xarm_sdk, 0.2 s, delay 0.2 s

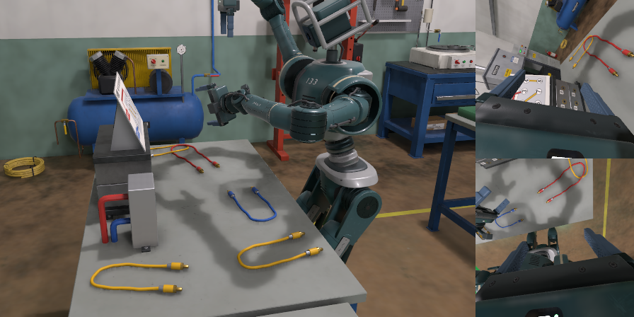R 347 -230 1368, 0 0 -100, 0 -100 0, 110. L 463 -31 1145, 43 -86 -26, -29 14 -95, 110. Base. Camera 688 1404 1517, -21 -91 -36, -97 23 1
right.set_servo_cartesian([347.1, -230.5, 1367.8, -179.9, 0.0, -0.1])
right.set_gripper_position(850)
left.set_servo_cartesian([463.0, -31.1, 1145.1, -105.4, -11.0, -150.4])
left.set_gripper_position(850)
base.move(0.0, 0.0, 0.0)

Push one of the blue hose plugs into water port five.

right.set_servo_cartesian([347.0, -230.5, 1367.8, -180.0, 0.0, -0.1])
left.set_servo_cartesian([406.9, 25.3, 1040.6, -140.8, -36.2, -116.7])
base.move(-0.2, 0.1, 0.0)
